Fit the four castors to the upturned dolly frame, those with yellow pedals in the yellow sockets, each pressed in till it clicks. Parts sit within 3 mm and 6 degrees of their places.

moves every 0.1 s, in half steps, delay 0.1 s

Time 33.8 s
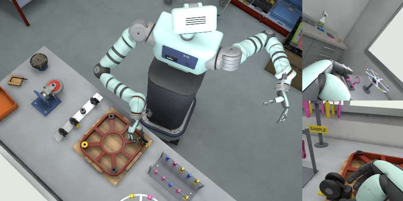C567 R499846344543577453426502433032t513517604i518561605m501561605e447826433 L650781357420519442440488579081t513510603i518411604m503411605e670796471

R473462524e471476514
R453458542501500502500m501500500
R435468558
R422486568501500502500
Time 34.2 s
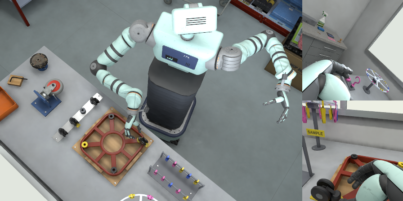C567 R493839349543578454425501433031t513517604i518561605m503561605e441822437 L650782357420519442440488579081t513510603i518411604m503411605e670796470

R419496570
R420498572502502503500e452450599
R420498572
R419498570
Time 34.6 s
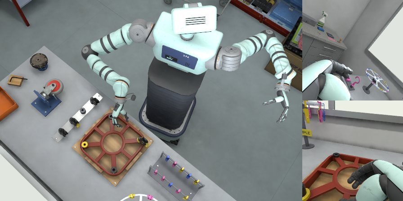C567 R476837364541578454425501434031t513518604i518561605m503561605e429813458 L650781357420519442440488579081t513510603i518411604m503411605e670796471

R419498570503500501500
R419498570504502502500
R419498570502502503500
R421498569e508380576
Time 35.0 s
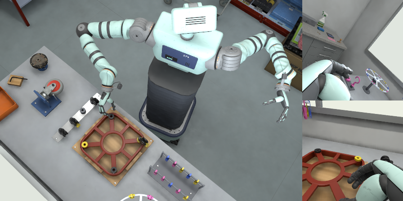C567 R458837380540580455424501435031t513518604i518561605m503561605e424796481 L650781357420519442440488579081t513510603i518411604m503411605e670796471

R421496566501502502500e517364553
R419494566500504504500e528354525
R432500557e531362492
R448508549503498501500e526406481
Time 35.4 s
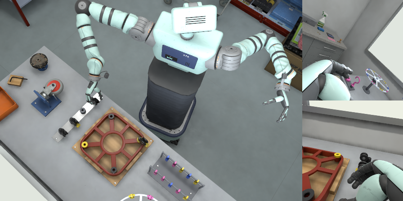C567 R442837393538580454423499436031t513518604i518561605m503561605e428767493 L650781357420519442440488579081t513510603i518411604m503411605e670796471

R451510545e518454498
R455510541e510488520
R465512531e503510524
R481510519e501510516
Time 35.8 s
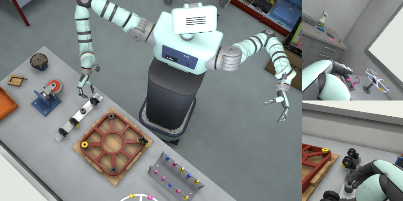C567 R429839405538581455424499435031t513518604i518561605m503561605e432754493 L650781357420519442440488579081t513510603i518411604m503411605e670796471

R494504509
hold
hold
hold
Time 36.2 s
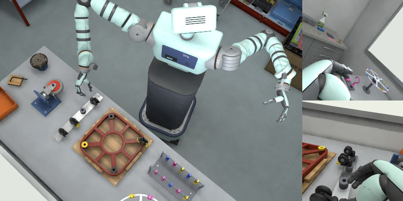C567 R426841407537581455424499435031t513518604i518561605m503561605e432756495 L650781357420519442440488579081t513510603i518411604m503411605e670796471

hold
hold
R502498499
hold
hold
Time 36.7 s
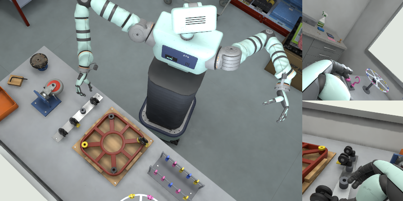C567 R427841407537581455424499435031t513518604i518561605m503561605e432756495 L650781357420519442440488579081t513510603i518411604m503411605e670796471

R506508494
R512522490
R518534487500502500500
R518542484
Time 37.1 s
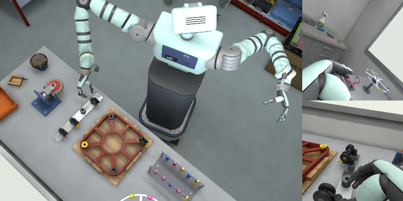C567 R428844406537581455424499435031t513518604i518561605m503561605e431758494 L650781357420519442440488579081t513510603i518411604m503411605e670796471

R518538487
R514526491
R507512496
hold
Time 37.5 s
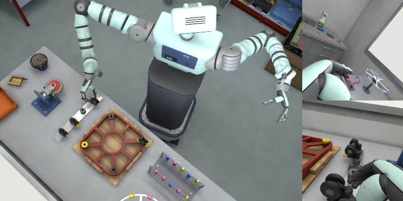C567 R432852403537581455423499436031t513518604i518561605m503561605e427766491 L650781357420519442440488579081t513510603i518411604m503411605e670796471

hold
Rt500502500i500497500m500497500
Rt500504500i500495500m500495500
R500498500t500504500i500495500m500495500
Rt500504500i500495500m500495500
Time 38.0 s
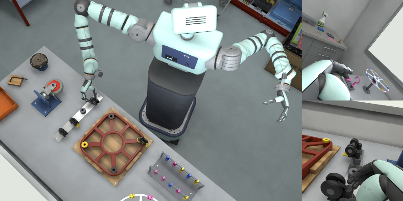C567 R432852403537581455423499436027t513519604i518559605m503559605e427767491 L650781357420519442440488579081t513510603i518411604m503411605e670796471

Rt500503500i500495500m500495500
Rt500503500i500495500m500495500
Rt500504500i500494500m500495500
Ri500494500m500497500
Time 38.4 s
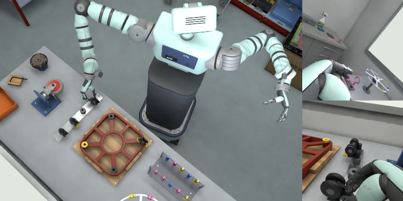C567 R432852403537581455423499436018t513523604i518554605m503553605e427767491 L650781357420519442440488579081t513510603i518411604m503411605e670796471

Rt500499500i500498499m500499499
Rt500504499i499497499m500498499
Rt501508498i499495498m500497499
Rt501511497i499493498m500496499
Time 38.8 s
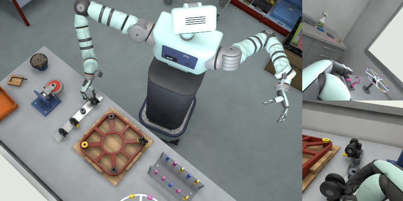C567 R431852403537581455423499436015t513523605i518551606m503551605e427767491 L650781357420519442440488579081t513510603i518411604m503411605e670796471

hold
Rt501507498i500494498
hold
hold
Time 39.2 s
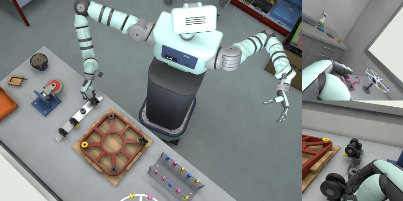C567 R431852403537581455423499436013t513525604i518551606m503551606e427767491 L650781357420519442440488579081t513510603i518411604m503411605e670796471

R500484500
R502466499
R503444498
R507426493
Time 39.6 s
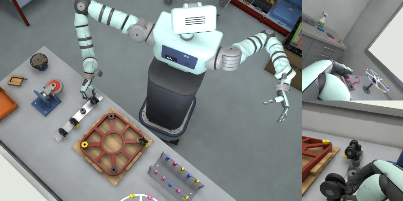C567 R431849403537581455423499436013t513524604i518550605m503550605e428765491 L650781357420519442440488579081t513510603i518411604m503411605e670796471

R531430474t501509498
R556446450499500498500t501510498i499494498
R571470436t501511497i499493497m501496498
R577490428498500497500
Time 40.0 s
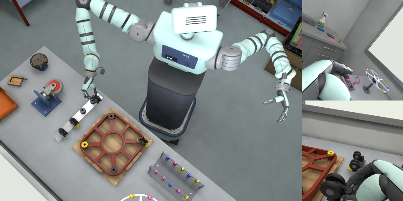C567 R436836399537581455423499436013t513524604i518550605m503550605e430760492 L650781358420519442440488579081t513510603i518411604m503411605e670796471

R579498426i500493498
R575498431498498497500
R560496448
R539496468
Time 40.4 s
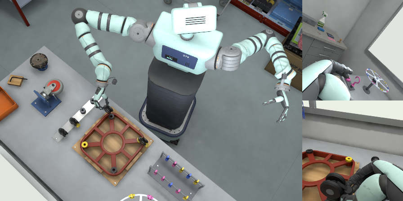C567 R455834382539580454423500436013t513525604i518550605m504550605e423776479 L650781357420519442440488579081t513510603i518411604m503411605e670796471

R519496485t500509498i499494498m500497499
Rt500507498i499495498
hold
hold
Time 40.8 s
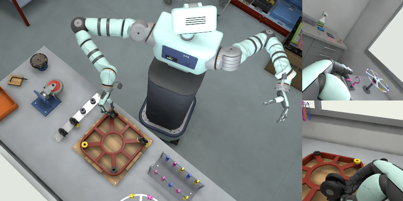C567 R460834377539580454424500435013t513524604i518550605m504551605e422781473 L650781357420519442440488579081t513510603i518411604m503411605e670796471

R497512499501498497500
R495524496500494496500
R494526499500496496500
R497524502501498497500
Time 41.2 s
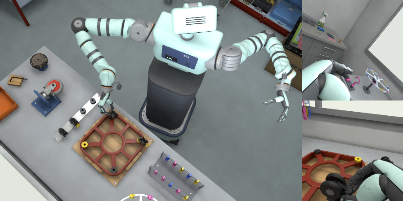C567 R460836377541579455424501434013t513524604i517550605m504550605e422782473 L650781357420519442440488579081t513510603i518411604m503411605e670796471

R498522501
R500518500
hold
R500500500
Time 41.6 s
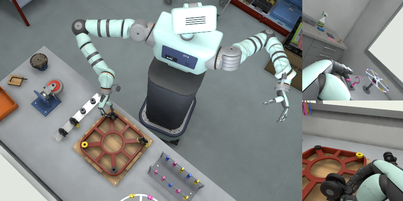C567 R459842377543579455426503433013t513524604i517550605m504550605e422786473 L650781357420519442440488579081t513510603i518411604m503411605e670796471

hold
hold
R501500502t501512497i500493498
R501506502t502522492i500486495m500493497
R500508500t504533484i499479490m500489495
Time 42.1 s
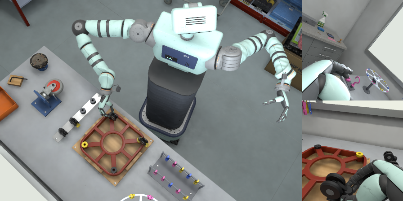C567 R459843377543579455426503433013t513524604i517550605m504550605e422786473 L650781357420519442440488579081t513510603i518411604m503411605e670796471

R500508500t504534482i498477488m500487494
R500510500t505534483m501487494
R500512500i498477488
R498514501t505535481i498475487m502486494
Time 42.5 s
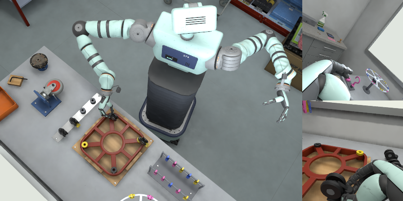C567 R459845377543578455426502433010t513526604i518550605m502550605e422788473 L650781357420519442440488579081t513510603i518411604m503411605e670796471

R500518500t505539477i497473485m501485493
R500522500t505542472i497470482m500483491
R500522500t505543470i497468480m499482490
R499522498t505544470
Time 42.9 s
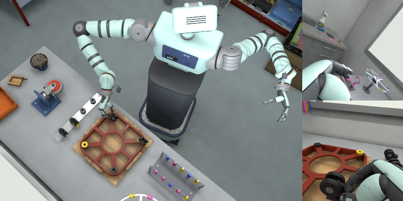C567 R459846377543578454426501433011t515526604i519549605m506550605e423789473 L650781358420519442440488579081t513510603i518411604m503411605e670796471

R497520499
R497512499
R497504499
R497496499
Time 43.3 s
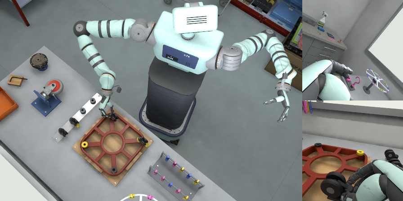C567 R460846377542578455426501433010t514527603i519549605m501550605e423789473 L651782358420519442440488579081t513510603i518411604m503411605e670796471

R497490499
hold
hold
hold
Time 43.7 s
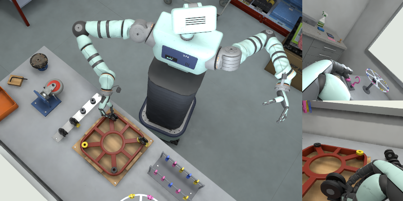C567 R459846377543579455426502433010t513527604i518549605m501550605e422788473 L650781357420519442440488579081t513510603i518411604m503411605e670796471

R498498501t503525489i498483492m502491496
R498500501t501500500i500499500m500499500
Rt500499500i501501500m500501500
R496498505t501499500i503501500m500502500
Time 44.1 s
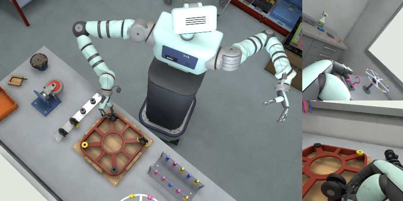C567 R459846376543579455426502433013t512525604i516551605m500550606e422789473 L650781357420519442440488579081t513510603i518411604m503411605e670796471

Rt501499500i501502500m500502500
Ri501502500m500503500
Rt500494500i500508500m501508500
Rt500492500i500509500m502509500
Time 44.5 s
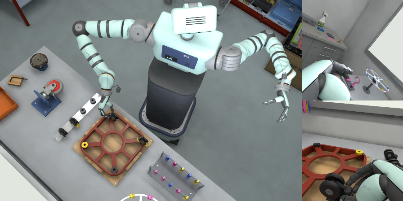C567 R459846377543579455426502433018t513523604i518553606m500553605e422788473 L650781357420519442440488579081t513510603i518411604m503411605e670796471

Rt500494500i499507500
R497488502t500498500m502503500
R493474507
R472462508
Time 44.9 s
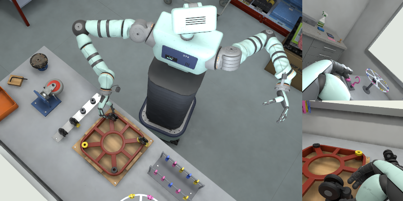C567 R458844377543579455426503433032t513517604i518561606m503561605e422787473 L650781357420519442440488579081t513510603i518411604m503411605e670796471

R444456509
R421468505499500503500
R405486499499502503500
R397496494
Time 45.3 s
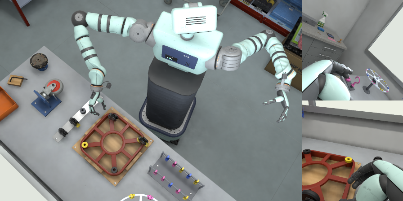C567 R448837379542579455426502433031t513517604i517561606m503561605e423777479 L650781357420519442440488579081t513510603i518411604m503411605e670796471

R396498493499502503500e502478503
R396498493e501480494
R397498494499502503500
R401504497
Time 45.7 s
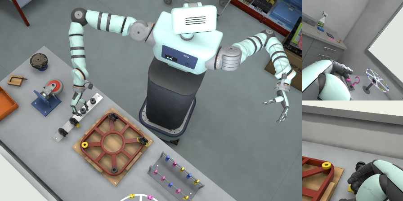C567 R422838377541579454425501434031t513517604i517561606m503561605e424772480 L650781357420519442440488579081t513510603i518411604m503411605e670796471

R405508496499502503500
R422510497
R448512500
R472508501
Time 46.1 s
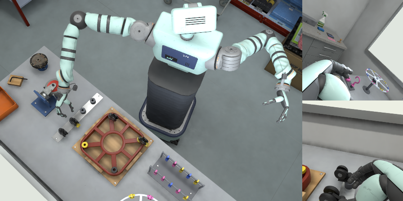C567 R403840376540579453424500435031t513517604i517561606m503561605e423773475 L650781357420519442440488579081t513510603i518411604m503411605e670796471

hold
hold
hold
R501498502
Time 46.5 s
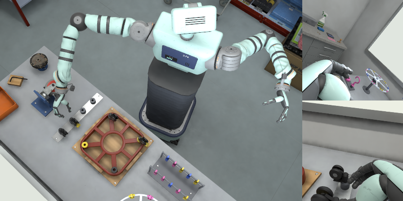C567 R401841376539579454424500435031t513517604i517561606m503561605e423775475 L650781357420519442440488579081t513510603i518411604m503411605e670796471

hold
R503500501
R508510495500502500500
R514522491e499510487
R518534487
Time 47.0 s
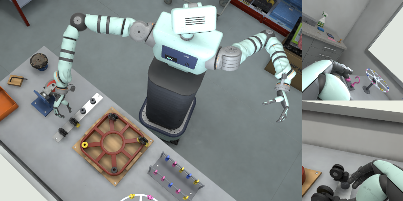C567 R402842376539579453424500435031t513517604i517561606m503561605e423775474 L650781357420519442440488579081t513510603i518411604m503411605e670796471

R519542485500502500500
R516534488
R510522494
R506510498
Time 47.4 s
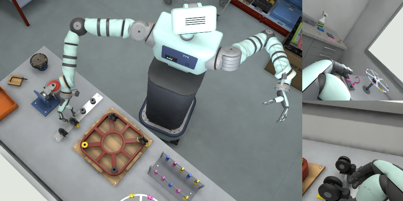C567 R405850373539579453423500436031t513517604i517561606m503561605e422779469 L650781357420519442440488579081t513510603i518411604m503411605e670796471

hold
hold
Rt500504501i500495500m500496500
R500496500i500494500m500494500
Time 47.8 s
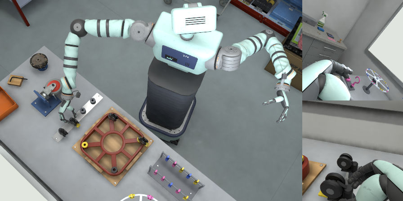C567 R406852373539579453423500436031t513517604i517561606m503561605e422781469 L650781357420519442440488579081t513510603i518411604m503411605e670796471

Rt500505500i500494500
Rt500506500i500494500m500494500
Rt500506500i500494500m500494500
Ri500493500m500494500
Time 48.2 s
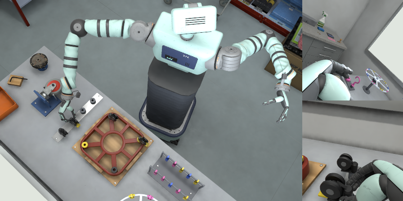C567 R406852373539579453423500436022t513521605i517555606m503556606e422781469 L650781357420519442440488579081t513510603i518411604m503411605e670796471

Rt500506500m500494500
Rt500505499i500497499m500499499
Rt501509497i500495497m501498498
Rt501513495i500492496m501497497
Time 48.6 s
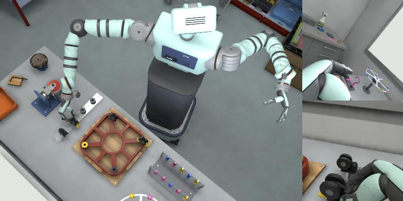C567 R406852373539579453423500436014t513524606i518551606m503551606e422781469 L650781357420519442440488579081t513510603i518411604m503411605e670796471

Rt501512496
hold
Ri499493498
Rt501511497
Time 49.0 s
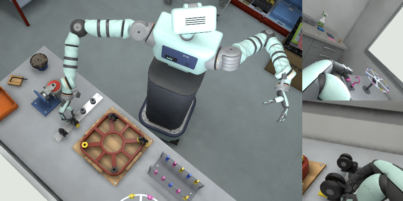C567 R406852373539579453423500436013t513526605i518551605m504551605e422781469 L650781357420519442440488579081t513510603i518411604m503411605e670796471

Rt501508498i499495499m500497500
hold
Rm500497499
Ri500494498
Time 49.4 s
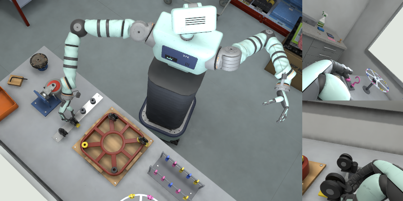C567 R406852373539579453423500436013t513526605i518552606m504552606e422781469 L650781357420519442440488579081t513510603i518411604m503411605e670796471

R503494501
hold
hold
R501486502
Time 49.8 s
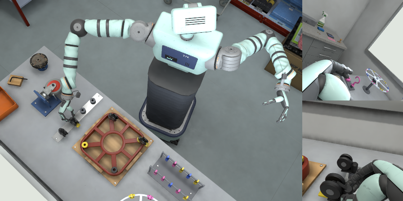C567 R406852373539579453423500436013t513525605i518551606m504552605e422781470 L650781357420519442440488579081t513510603i518411604m503411605e670796471

R501470502
R503452501e500466504
R505436497
R513426483t501509497i499494498
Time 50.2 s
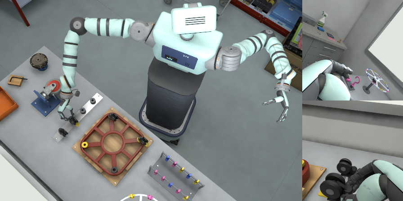C567 R406848373539579453423500436013t513525605i518551606m504552605e422777470 L650781357420519442440488579081t513510603i518411604m503411605e670796471

R524428463499498498500t501511497i499493498
R536450442t501512497i499492498m500496499
R546474423499500498500
R551490416496500498500t501511497i500492497
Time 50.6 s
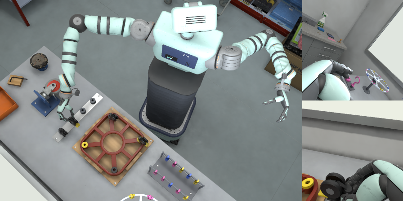C567 R411833365539579453423500436013t513526604i517551606m504552605e423773468 L650781357421519442440488579081t513510603i518411604m503411605e670796471

R553496415
R550500419
R547502428499500498500e512520436
R533506448e511514450
